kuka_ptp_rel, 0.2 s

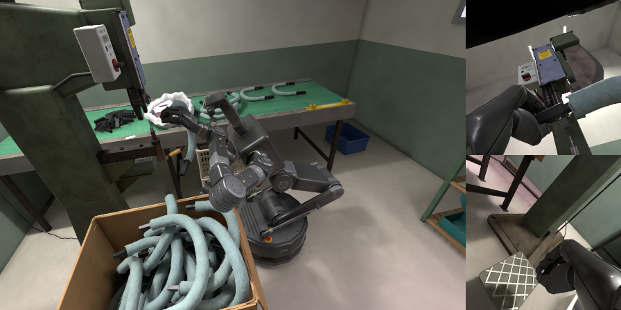R joints 30 25 -44 80 -6 -21 35, 509 -127 243, 17 7 -98, 90 39 18, 0, tips 15 42 123, 22 51 126, 4 50 125, -12 51 122, -27 53 110. L joints 148 49 -76 140 10 -80 100, 508 90 1120, 93 -36 -7, -12 -13 -98, 15, tips 14 -30 124, 19 -58 126, 3 -61 125, -12 -63 121, -28 -56 110. Torso joints 28. Base. Camera 403 978 1494, -15 -81 -57, -97 22 -7

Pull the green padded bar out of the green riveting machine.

R: PTP_REL {A1 -0.64, A2 -0.93, A3 0.45, A4 -1.97, A5 1.20, A6 0.90, A7 -1.71}
L: PTP_REL {A1 -3.39, A2 0.35, A3 -2.11, A4 0.93, A5 -3.64, A6 -0.14, A7 1.41}
L: GRIP(0.2)
SET_torso({t1 10.8})
